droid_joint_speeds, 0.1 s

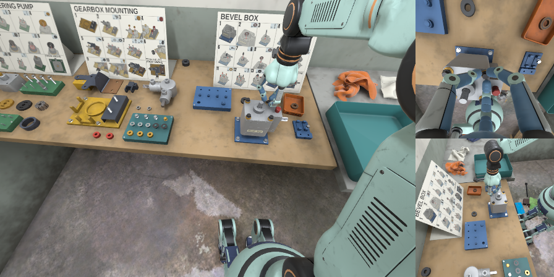R joints 1 11 92 0 65 119, 469 -9 144, 0 0 -100, -51 -86 0, 15, tips 0 -15 147, 15 4 147, -12 11 147. Torso joints 175. Camera 48 210 560, 53 0 -85, 0 -100 0

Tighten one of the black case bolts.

[0.00, 0.00, -0.01, 0.00, 0.00, -0.29, 0.89, 0.000, 0.000, 0.000, -0.004, 0.026, -0.001, -0.001, -0.023, -0.001, 0.000]
